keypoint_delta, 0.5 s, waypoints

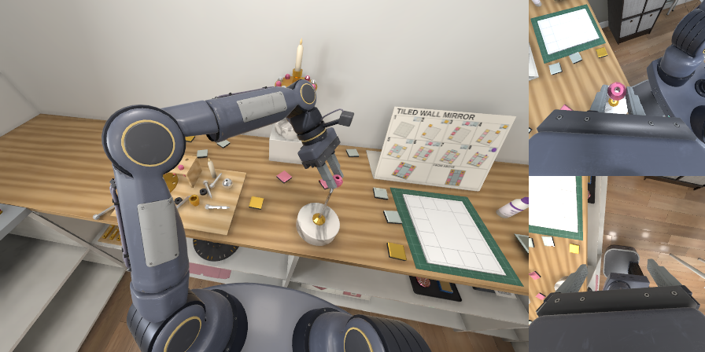R 499 312 -1, 0 100 0, 7 0 -100, 110. L 184 385 325, 51 77 -40, -61 0 -79, 32. Base. Head 8 49. Camera 1504, 0 75 66, 100 0 0

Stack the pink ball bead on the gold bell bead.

R500500500501500500501500500 L500509500502500504497500497 B500500501 E503500
